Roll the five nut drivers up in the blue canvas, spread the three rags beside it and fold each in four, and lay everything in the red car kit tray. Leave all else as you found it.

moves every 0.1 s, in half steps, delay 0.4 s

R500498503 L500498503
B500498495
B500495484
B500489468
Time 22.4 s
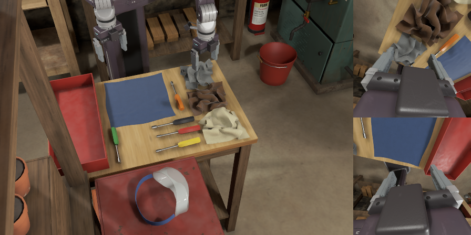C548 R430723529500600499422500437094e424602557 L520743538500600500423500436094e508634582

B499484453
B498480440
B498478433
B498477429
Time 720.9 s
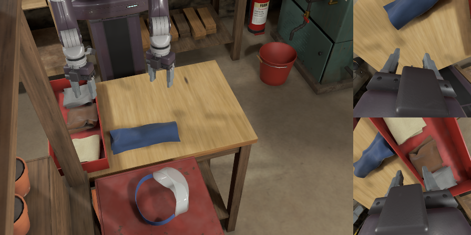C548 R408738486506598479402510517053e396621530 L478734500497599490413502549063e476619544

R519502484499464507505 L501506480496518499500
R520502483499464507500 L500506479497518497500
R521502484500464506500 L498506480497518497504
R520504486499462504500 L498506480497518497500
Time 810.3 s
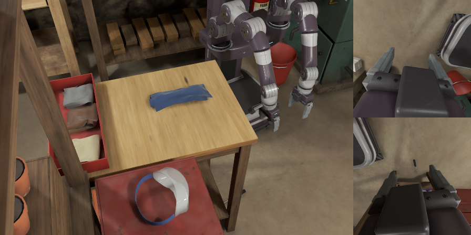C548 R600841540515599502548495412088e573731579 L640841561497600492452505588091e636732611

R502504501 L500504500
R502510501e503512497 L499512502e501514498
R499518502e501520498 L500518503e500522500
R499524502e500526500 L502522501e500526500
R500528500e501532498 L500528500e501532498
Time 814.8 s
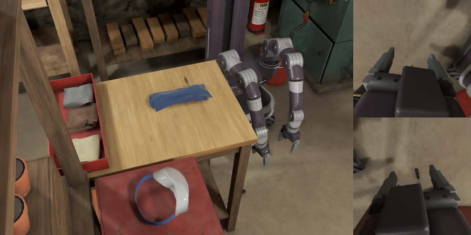C548 R600912540515599502548495412088e573802578 L640912561497600492452505588091e637803611

R502528501e500532500 L500528500e500532500
R502530501e501534498 L500530500e500532500
R500528500e501532498 L500528500e500532500
R500532500e501534498 L500530500e501534498
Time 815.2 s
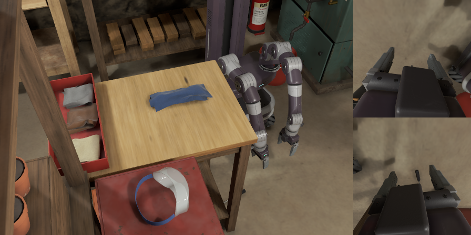C548 R600919540515599502548495412088e573808578 L640919562497600492452505588091e637809611

R499530502e500532500 L500528500e501532498
R499528502e500530500 L500528500e500530500
R500524500e500528500 L500526500e500530500
R500526500e500530500 L499528502e500530500
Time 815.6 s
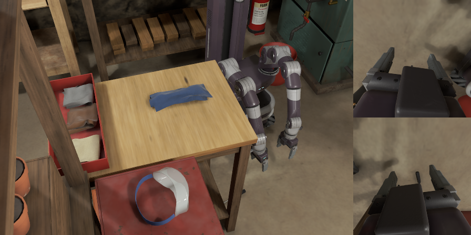C548 R600926540515599502548495412088e573815578 L640926561497600492452505588091e637816611

R500528500e500532500 L500528503e500530500
R500524500e500528500 L500524500e500530503
R500518500e499524502 L500518500e502526504
R500512500e499518502 L500512500e500518503
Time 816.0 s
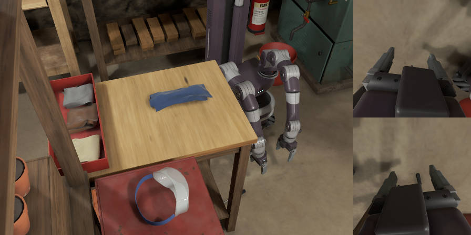C548 R600932540515599502547495412088e573821578 L640932561497600492452505588091e637823611

Le500510500
hold
hold
R486512491496500507495
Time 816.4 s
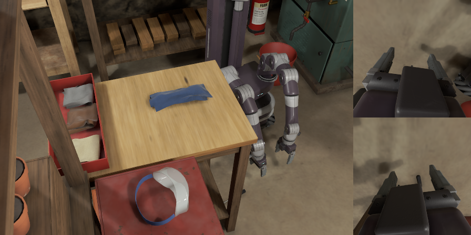C548 R600938540515599502548495412088e573827579 L640938561497600492452505588091e636829611

R471524478493498515488
R458536470489498519500
R450544463489500522493
R445548459488500524500
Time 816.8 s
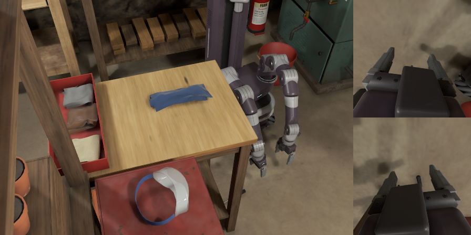C548 R600938540515599502548495412088e573828579 L640938561497600492452505588091e636829612

R444550458489498522493
R442554457490498521500
R441558458490498518492
R447552460490498515500
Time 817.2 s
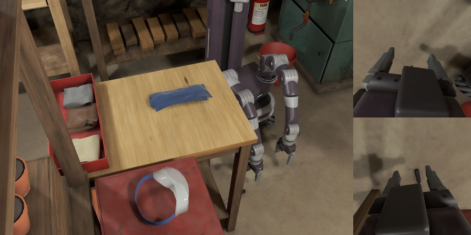C548 R592946534502600496549496413069e574834576 L640938561497600492452505588091e636829612

R459540468494498510500
R476524482496500507500
R490508494
hold
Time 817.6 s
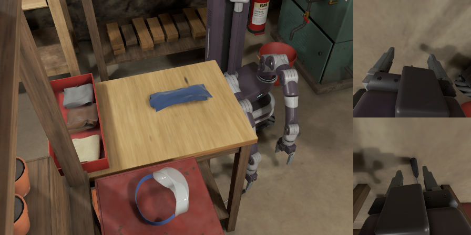C548 R580958525487599490550498414054e572846570 L640938561497600492452505588091e636829612

hold
hold
hold
hold
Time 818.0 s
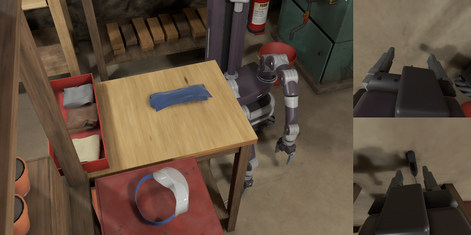C548 R574963520482598487550498414054e571853568 L640938561497600492452505588091e636829612

R501498498
hold
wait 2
R498508499501500498495
R498520496503500497489
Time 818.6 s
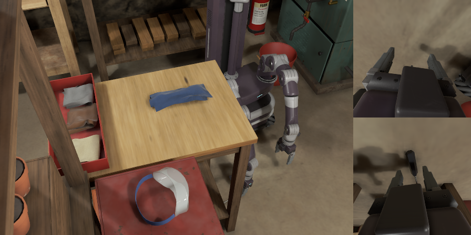C548 R574963520482597487550498414054e571853568 L640938561497600492452505588091e636830612

R500524494504500495500
R500520497
R500510497500498497500
hold
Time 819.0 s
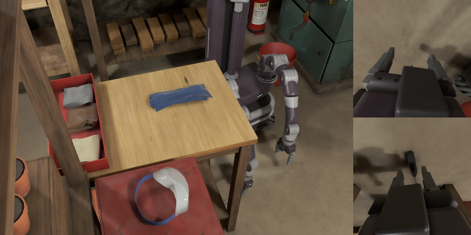C548 R574965520482598488550498414043e570854568 L640938561497600492452505588091e636830612

R500498500
hold
hold
R500502500
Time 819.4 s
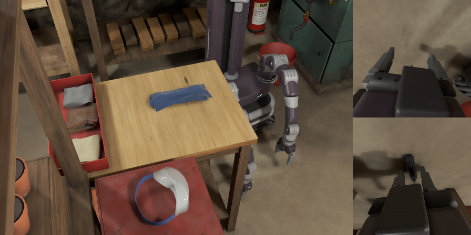C548 R574969519485598489551498414043e570858567 L640938561497600492452505588091e636830612

R500506500
R500508500
R500508500
R498508499
R498508499
R500508500
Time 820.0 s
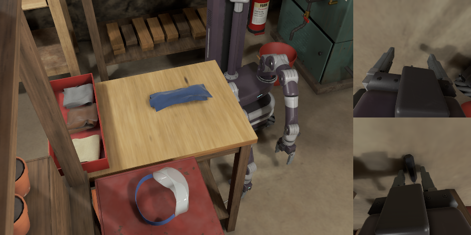C548 R574970519485598489551498414043e569859566 L640938561497600492452505588091e636830612

R500498500
R500498500500500500497
hold
hold
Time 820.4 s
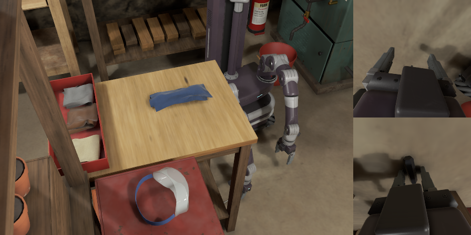C548 R574972519485598489551498414043e569861566 L640938561497600492452505588091e636830612

hold
hold
R500498500500500500460
hold
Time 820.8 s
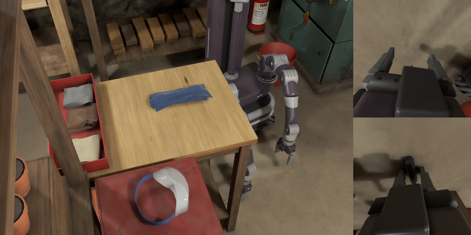C548 R574972519485598489551499414041e569861566 L640938561497600492452505588091e636830612

hold
hold
hold
hold
hold
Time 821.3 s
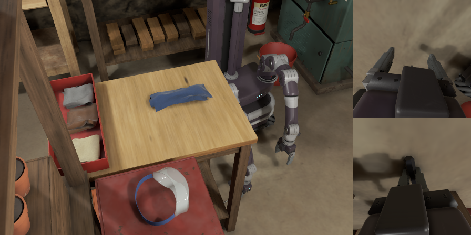C548 R574972519485598490551499414021e569861566 L640938561497600492452505588091e636830612

hold
R503486503
R507474504
R512462502
R515458504
R522452508
R530448515500502500500
R540444524501502498500
